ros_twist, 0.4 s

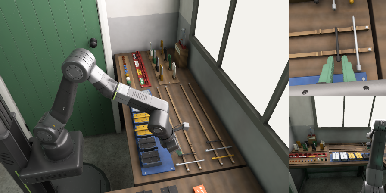R 646 -230 47, 44 0 -90, 0 -100 0, 15. Base. Camera 398 -806 881, 13 76 -64, 98 -18 -2

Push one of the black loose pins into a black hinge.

twist: {linear: {x: -0.001, y: -0.001, z: -0.026}, angular: {x: 0.00, y: 0.00, z: 0.00}}
gripper: {position: 0.021}
cmd_vel: {linear: {x: 0.000, y: 0.000}, angular: {z: 0.000}}
